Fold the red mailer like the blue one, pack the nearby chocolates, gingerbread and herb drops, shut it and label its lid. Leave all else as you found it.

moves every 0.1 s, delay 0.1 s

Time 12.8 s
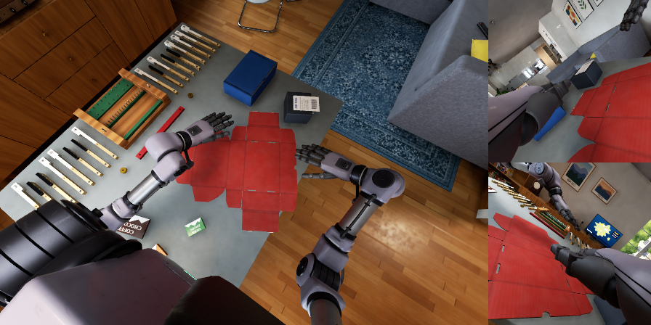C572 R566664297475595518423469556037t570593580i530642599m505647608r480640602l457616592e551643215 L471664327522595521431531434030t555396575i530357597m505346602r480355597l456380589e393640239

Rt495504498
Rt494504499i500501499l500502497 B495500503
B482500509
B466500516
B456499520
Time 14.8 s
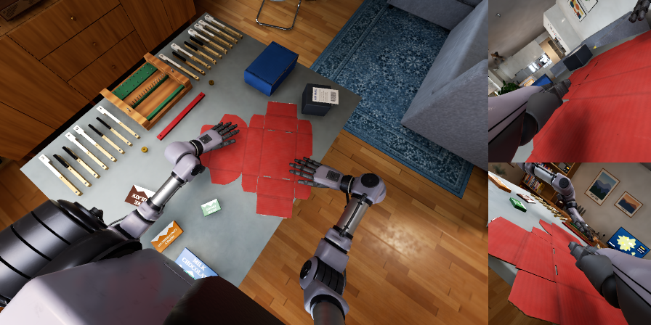C572 R567692290472595514415468543029t555604574i530643597m505654602r480645597l456620588e555643214 L476692330522595521431531434030t555396575i530357597m505346602r480355597l456380589e412648233

R500532497 L501532500
R499526499 L499526499
R499516500 L499516499
R499512498r500499501 L497513496
R496509497498499498500m500496505l500501498 L494511490497498502500m500504504r500503503l500499498
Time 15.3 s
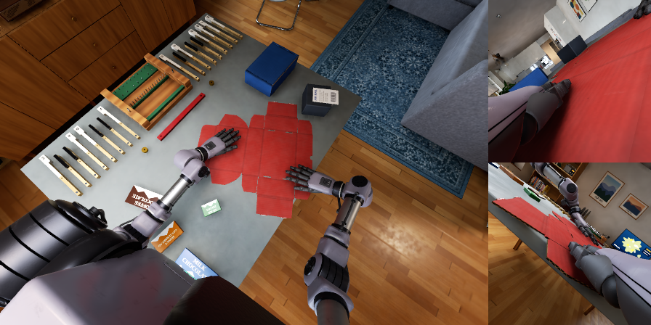C572 R567704289470594516415466541033t555604574i531646593m505657597r480648594l456622586e557642216 L477704331524594524432534435032t555396575i531354594m505343598r480353595l456378586e414649233

R494508494497498497500 L489509483496496503500i500503504m500504505l500499498
R490507488496498497500i499496505m500495506r500496505 L484509475495496503500i499504505m500505506
R486507481i499495506m500494507r501495505l500500498 L481508471i499506507r500504505
R483507473i499494507m500493508r501495506l500500498 L483508474496501502500m500506507l500500498
R482508467497502497500i499494507m500493508r501494506l500500498 L488509480496503502500m500506508r501505506l500500498
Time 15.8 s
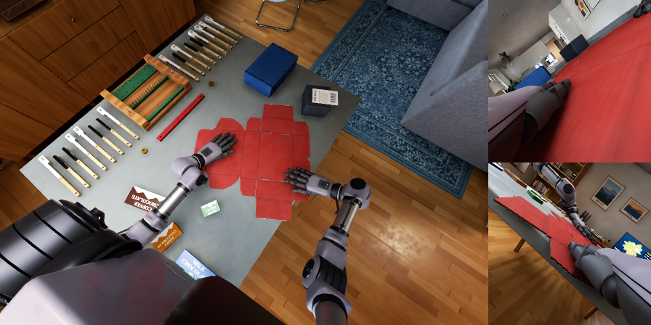C571 R564704286469594516415465539032t555604574i531646593m505657598r480647594l456622586e553645210 L472704324523594526435535432033t555396575i531354593m505343597r480352594l456378585e410646224

R484508462497504497500i499494507m500493508r501495505l500500497 L494509487496508503500i499507508m500507508r501506507l500500498
R486508459497507496500i499493508m500493508r501495506l500501497 L500509492496512503500m500508509l500500497
R488508458496508496500m500492509r501494507l500500498 L508509499495515504500i499508509m500508509r501507507l500499496
R489508457496510496500i499492509l500499500 L515509505495517504500i499508509m500509510r501507508l500500498
R489508458497511496500m500492510r501494507l500498503 L522509509495519504500i499509509l500500501
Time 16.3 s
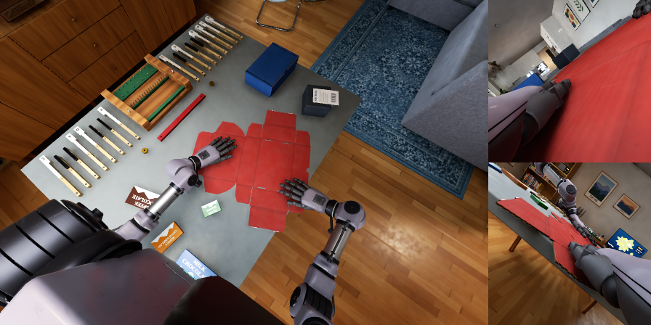C572 R558704271470594519421465550032t555604574i531645594m505656598r480647595l456622584e545652187 L474704322528593523425536444032t555396575i531355594m505344598r480354595l456377583e406646231

R488508459497511496500i499491510m500491510 L526509511495520505500i499509509m500509510l500499500
R488508463496511496500m500489512l500500501 L528509512495520506500i499509509m500510511r501507507l500501502
R488508467495511496500i499490510m500490511r501493508l500500501 L529510512496520506500r501507507
R487508469495511496500i499490510m500489512r501493508 L531510511496520506500i499508509
R487508472495510496500i499490510l500501500 L532510509496519507500i499509509m500510510r501507507
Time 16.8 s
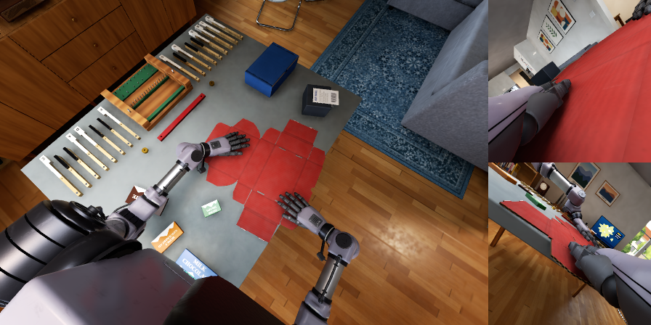C571 R553704256475593526435464567031t555604574i530644595m505655599r480646596l456622586e536651164 L487704330535593514412538471030t555396575i530357596m505346601r480356597l456378585e415649250

R486508474495509496500i499490510m500489512r501493508 L532510509496519508500i499509509r501507507
R485509476495509497500 L532510508496518508500i499508509r501507507
R484509479495508497500i499490510m500489511 L530511506497517508500i499507508
R483509481494508497500m500488511 L530511505497517508500r501506507
R483509484494507496500i499490510 L527511504498515509500
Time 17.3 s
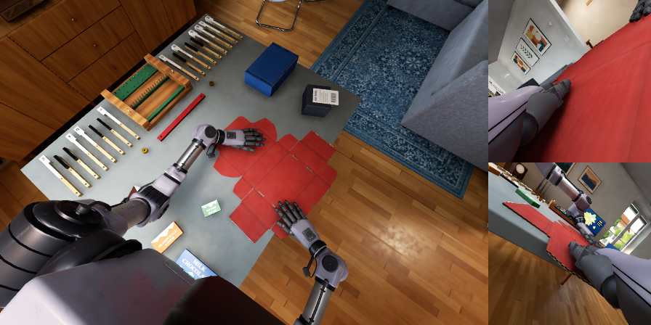C572 R547704248480593531450463578030t555604574i530643597m505654601r480645598l456622585e525647150 L503703337538592503408538498029t555396575i530357598m505347602r480357599l456378585e432648268

R484509485494506497500 L525511503498514509500r501505506
R485509487493505497500m500489511 L522511500498512509500i499507507r500504504
R487509489493503497500m500488511 L518511499499510509500m500508509
R490510490493501497500r501495506 L510511497499506509500r500504504
Ri499491509m500488512r501495505 L503511495i499506506r500503504
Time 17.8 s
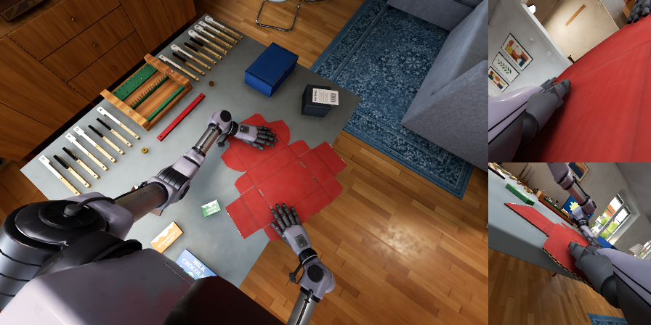C571 R541703245485593534462463585029t555604574i530643597m505653602r480644598l456622585e514644147 L515703340538593495409538517029t555396575i530357598m505347602r480356599l456378585e446643279

Rm500489511r501495505 Lm500507508
Ri499492509m500489512 Lm500508508r500503503
R496508494m500488512 L499509494m500510510r500503503
R498501497m500488512 L500503497r500502502
R499494501i499492508 L501496499m500508508r500503503
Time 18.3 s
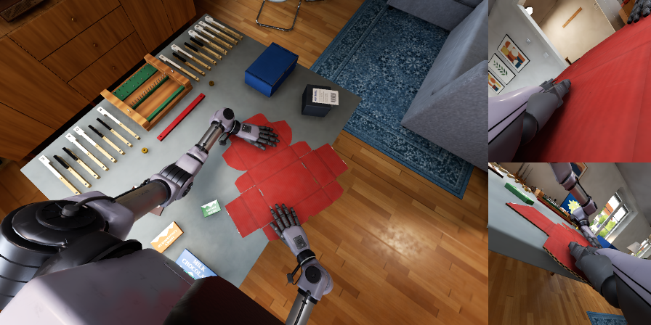C572 R541703245485593533462464585029t555604574i530643598m505653602r480644598l456622585e513644148 L515703340537593495409537517029t555396575i530358598m505347603r480356599l456378585e446643279

R499488501i499492508 L501489500i499505505m500507507
R499485501i499493507 L500485499m500506506r500501500
R502487505497496498500m500493507r500503497 L495487495500497504500i500498499m500502502r500497497
R508491513499494499500i501506493m500495504r500504495 L488492489500492503500i501495495m500496496
R520496531499487500500i501509490m500505495r500504495 L473498476500482502500i501495495m500494493r500498498
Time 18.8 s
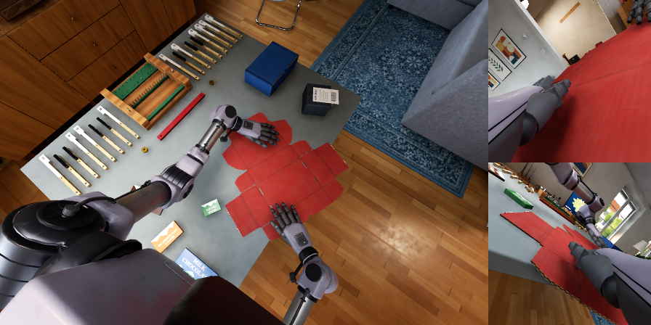C572 R542697247486595528457468585019t555604574i529634607m505642614r480642601l456622585e513646153 L514697339532595495406532515024t555396575i530361602m505354610r480356599l456378585e444646274

R531498548499480500500m500509491 L459500462500473501500m500494493
R540498563500475500500m500509491 L447501450500465500500i500499498
R544499569500472500500m500507493 L442500444500460500500
R544498568500473499500i500501499 L443499444500460500500
R540497562500476499500 L449499451500465500500i500501500
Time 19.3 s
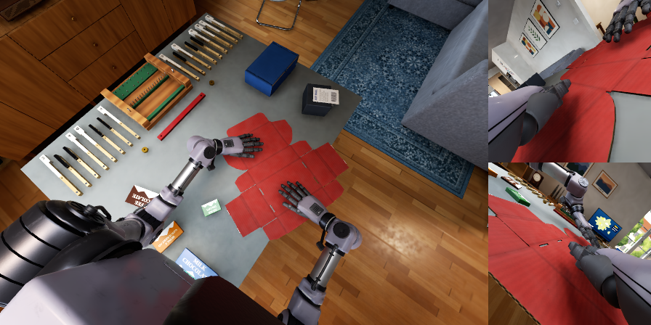C572 R559697274476595520428468561028t555604574i530643597m505652603r480644597l456622585e545651194 L491696318528595512412530462028t555396575i530359600m505347602r480356598l456378585e418649228

R531499550500481500500 L458500462501472500500i500497496
R519502531500488500500 L473504475501482500500
R509509514500495499500 L486510486500491500500
R502521503 L494521494
R499525500 L497525498
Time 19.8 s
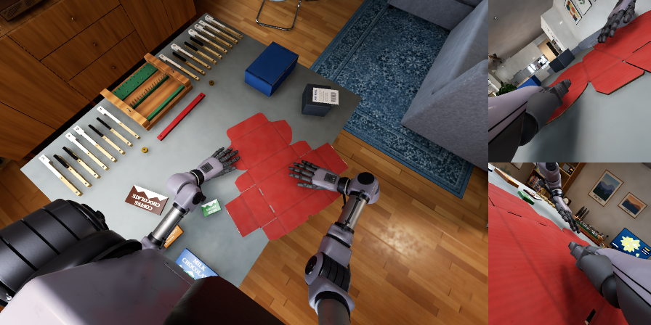C572 R569698292472595514415469542029t555604574i530643597m505653602r480644597l456622585e557640218 L476698304523595521431531434028t555396575i530359600m505347602r480356598l456378585e416642207

R499520499500500500500 L500520500i500501500
R501512496500501500500r500499501 L501514502500502501500i500500499
R501509490498504499500i500498503r500499502 L504511509498505502500m500501502
R502507484498506498500r500497504l501497503 L509509516497508504500i500504503
R502506479498508497500i499496505m500494507r500498503 L513508520496511504500i500504504m500503504
